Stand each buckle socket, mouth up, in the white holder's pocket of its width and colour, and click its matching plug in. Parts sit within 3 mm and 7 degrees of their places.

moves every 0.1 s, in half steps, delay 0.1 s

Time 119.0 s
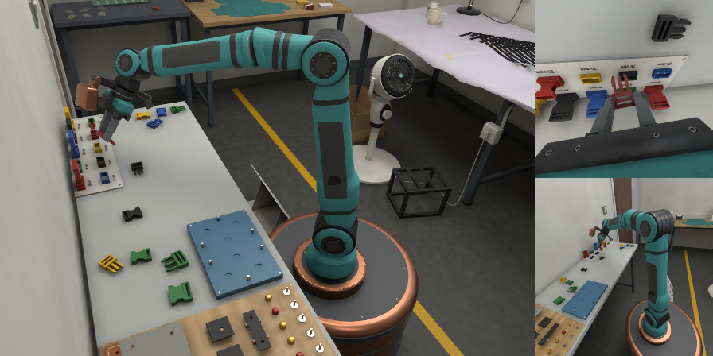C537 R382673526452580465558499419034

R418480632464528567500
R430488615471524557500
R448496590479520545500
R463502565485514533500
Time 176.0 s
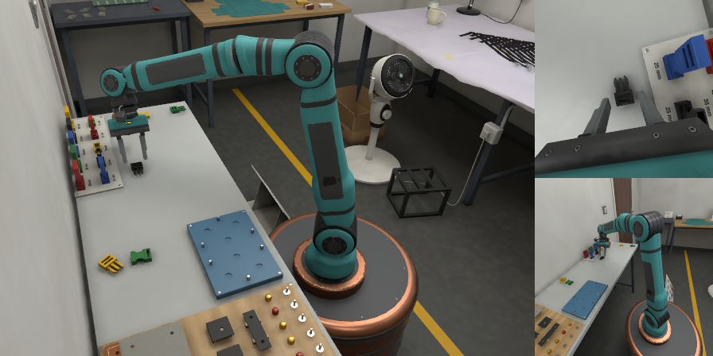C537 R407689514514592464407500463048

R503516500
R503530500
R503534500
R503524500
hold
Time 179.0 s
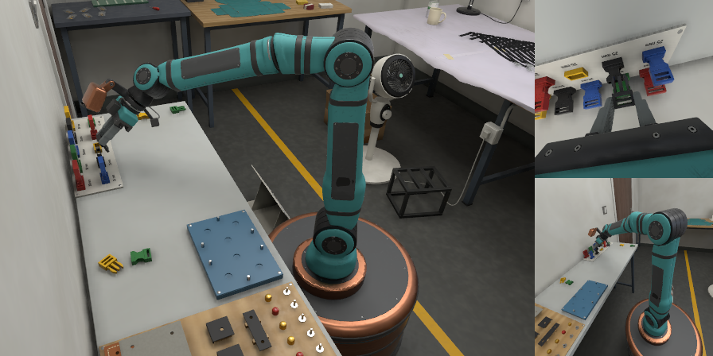C537 R384672515433568471539499408034

R486492505485500539500
R490496504489502529500
R494498503492502521500
hold
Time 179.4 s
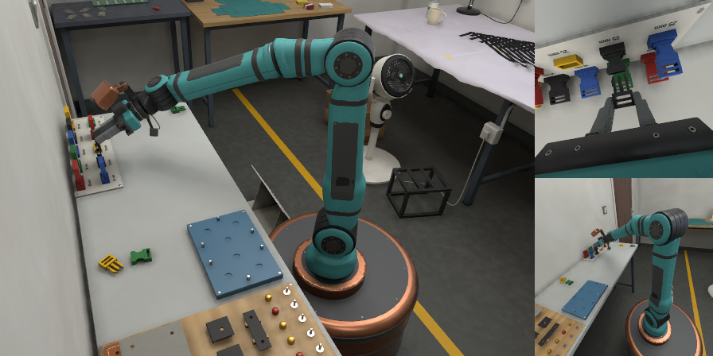C537 R381670516418544463541500409034

R500498500497500506500
hold
hold
hold
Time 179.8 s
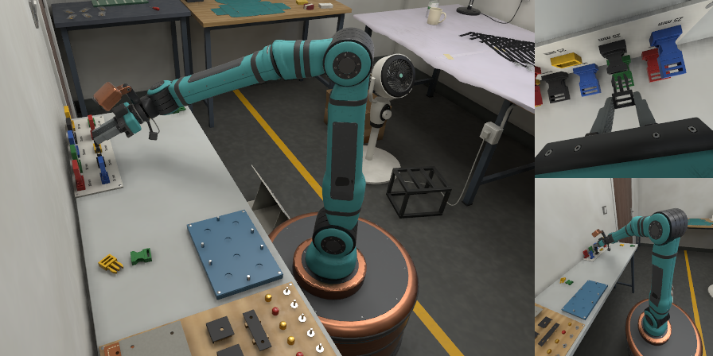C537 R380671516416539463540500409034

R503500500
R501504501
R501512501
R501516501
R503514500
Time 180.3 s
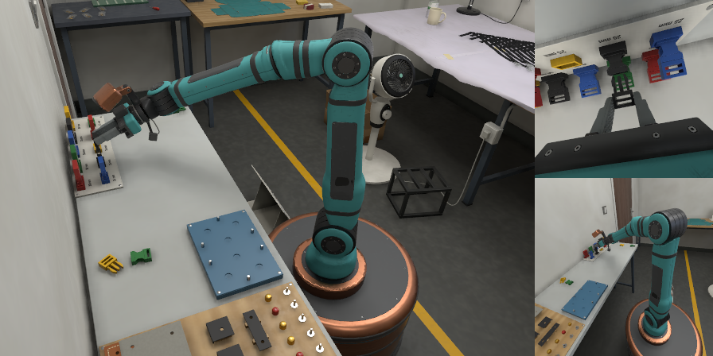C537 R380671516416539463541500409034

hold
hold
hold
hold
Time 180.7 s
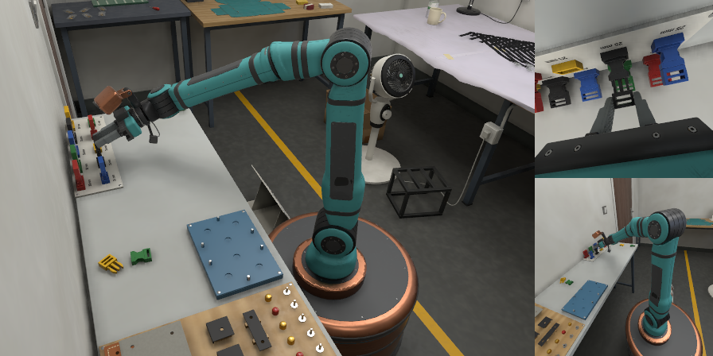C537 R380674516416539463541500409034

R503514500
R503528500
R503540500
R503538500
R503526500
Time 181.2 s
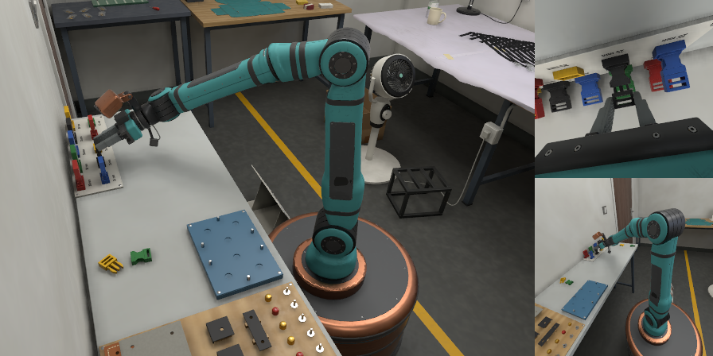C537 R380676516416539463541500409034

hold
R500500500
R500488500
R500486500
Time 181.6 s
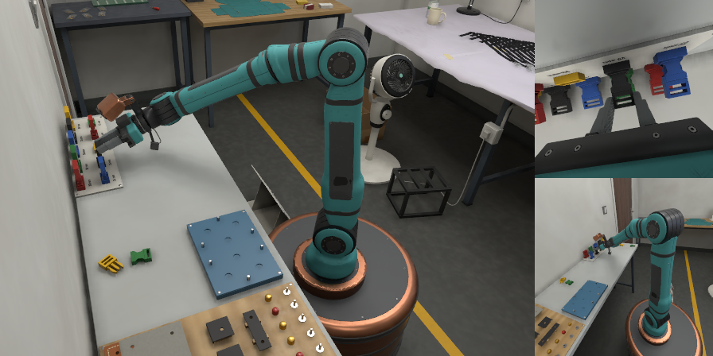C537 R380679516415538462541500409034

hold
hold
hold
hold
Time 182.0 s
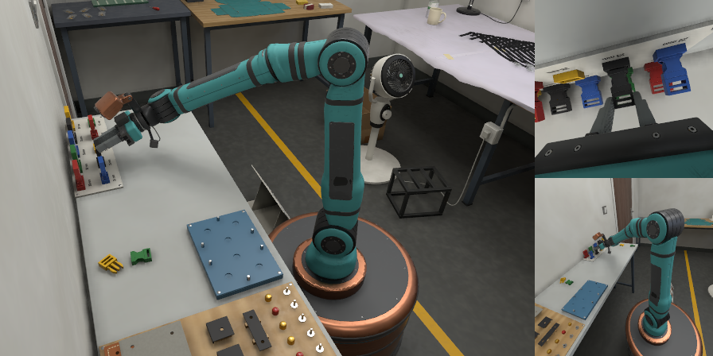C537 R380678516416539463541500409034

R503502500
R503508500
hold
R503506500500500500514
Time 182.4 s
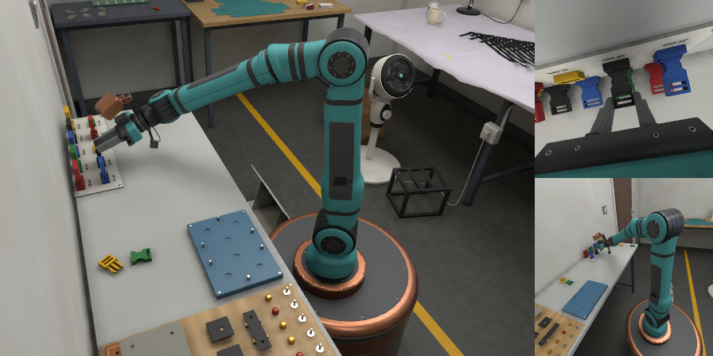C537 R380678516416539463541500409034

hold
hold
hold
R503492500
R507474502
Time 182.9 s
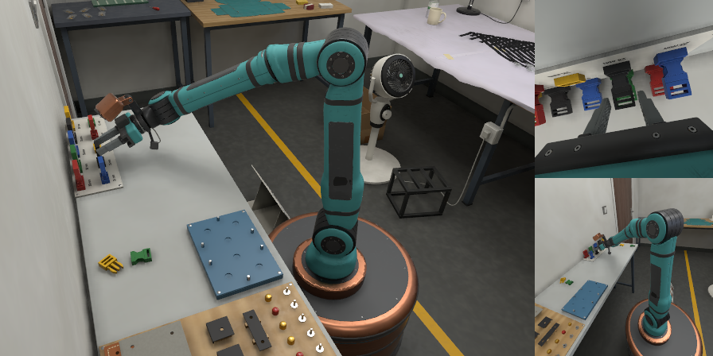C537 R380679516416539463541500409048

R513448505
R520412506
R524388502501500499500
R535388473506500486500
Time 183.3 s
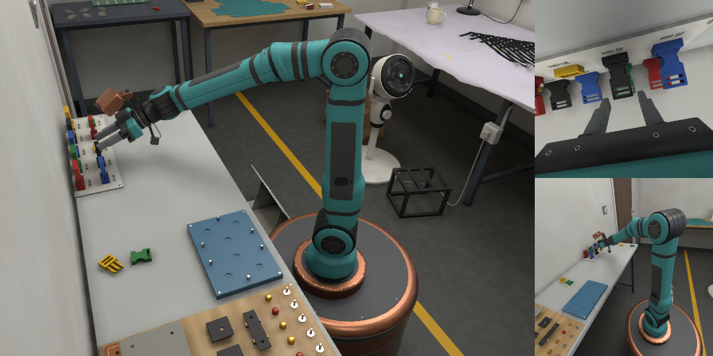C537 R381673516416539462541500409048

R546408438511500473500
R555438404517502462500
R559462387520502457500
R565482373521504453500
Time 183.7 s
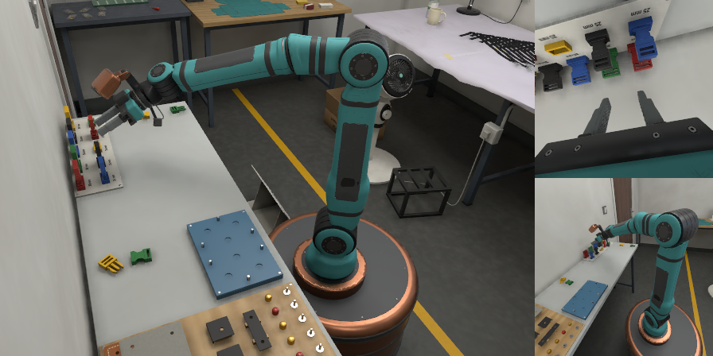C537 R387658509421550464541499409048

R568494365523504448500
R572504355521504447500
R575512352523506446500
R574522351521506447500
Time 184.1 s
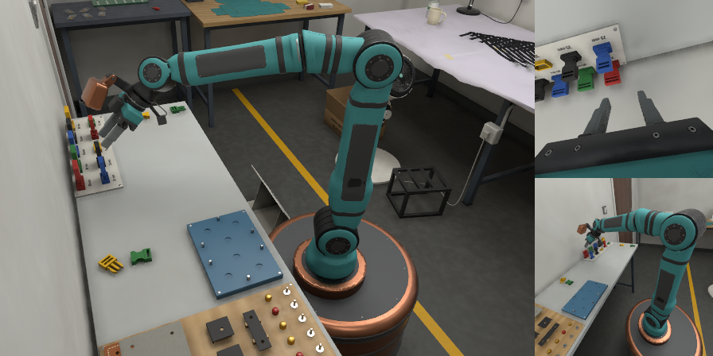C537 R397657488437573473540500408048

R574528348521506450500
R571534348518506452500
R571540348517506457500
R571548348513506461500
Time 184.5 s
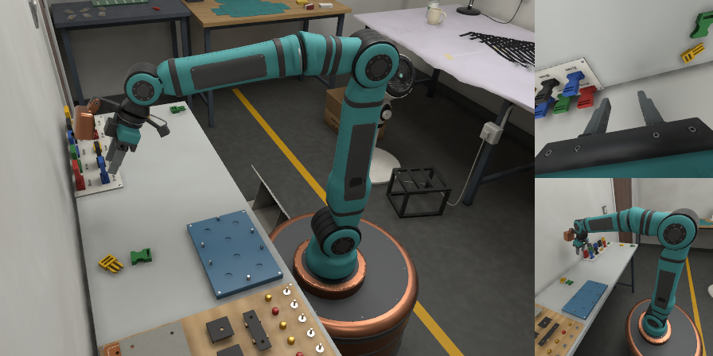C537 R408661464459590484536500407048

R570558349511506465500
R570568355508506473500
R565578362
R557586383502504490500
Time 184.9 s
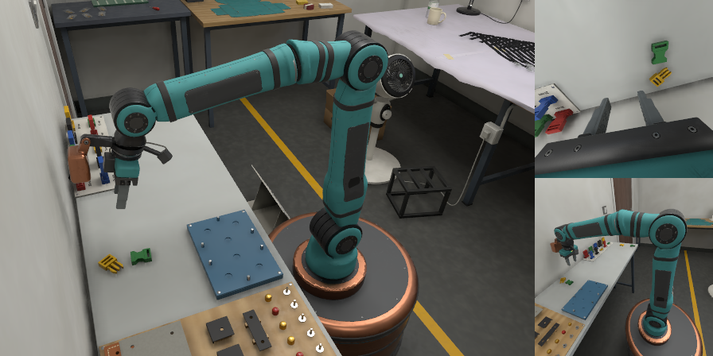C537 R419669441476597492533501406048

R545588405
R532582434
R520572460499502499500
R512550481
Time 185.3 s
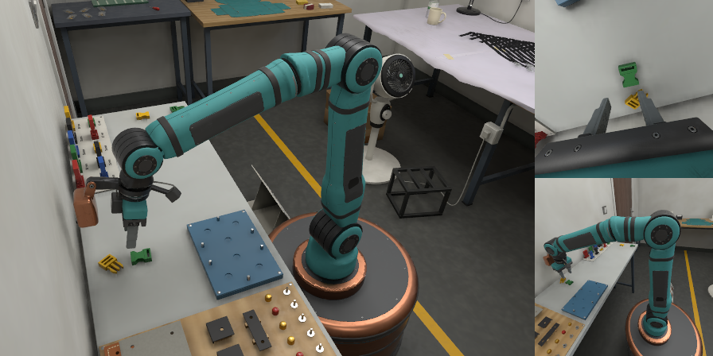C537 R426683424480598494531501405048

hold
hold
hold
hold
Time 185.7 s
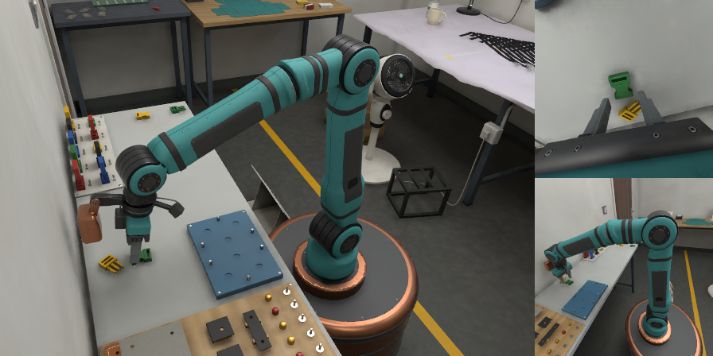C537 R428689422480598494531501405048

R503516500
R503532500
R503534500
R501524501
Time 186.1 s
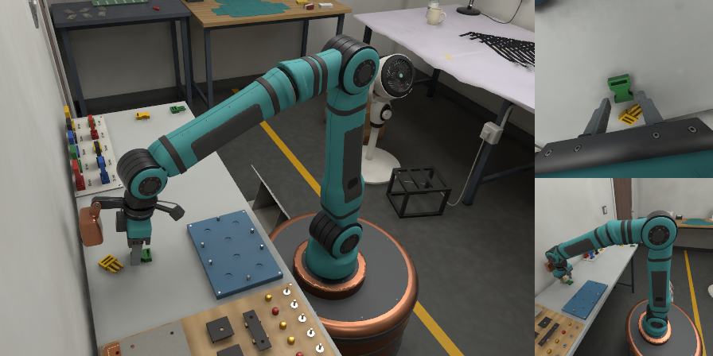C537 R428691422480598494531500405048

hold
R503504503500500500460
R503500500500500500460
R503498500500500500462
